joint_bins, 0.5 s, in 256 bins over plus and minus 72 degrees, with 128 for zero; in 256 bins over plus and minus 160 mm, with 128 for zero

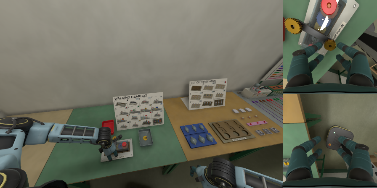R joints 52 76 -100 133 -132 65 49, 261 -255 129, -1 0 -100, -95 -32 0, 41, tips 19 -29 131, 19 28 131, -19 28 131, -19 -29 131. L joints 61 64 -108 119 -126 63 -63, 304 251 93, -4 4 -100, -64 -77 0, 35, tips 18 26 131, 19 -26 131, -19 -25 131, -19 25 131. Torso joints 831. Base. Camera 135 16 780, 74 15 -66, 20 -98 0

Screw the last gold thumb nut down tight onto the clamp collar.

128 128 128 128 128 128 128 95 128 128 128 128 128 128 128 128 128 128 128 128 115 127 142 128 127 128 236 80 128 128 128 128 128 128 128 128 128 128 129 128 128 128 128 128
